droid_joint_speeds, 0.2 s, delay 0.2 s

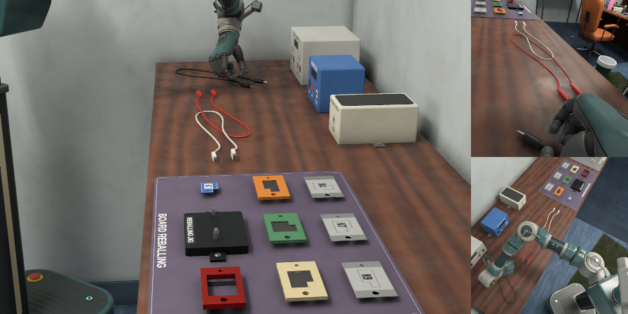R joints 98 55 -127 83 -84 105 37, 427 -441 17, -3 -44 -90, -100 6 1, 8, tips 18 30 106, 18 64 107, 6 44 73, -10 40 65, -21 40 59. Torso joints 682. Base. Camera -1244 -1471 536, 79 49 -35, 53 -85 0

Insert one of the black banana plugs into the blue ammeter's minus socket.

[-0.13, -0.02, 0.03, -0.29, 0.15, -0.03, 0.05, 0.91, 0.000, 0.000, 0.000, 0.000, 0.000, 0.000, 0.000, 0.000, 0.000, 0.000, 0.000, 0.000, 0.000, 0.000, 0.000, 0.000, 0.000, 0.000, 0.00]
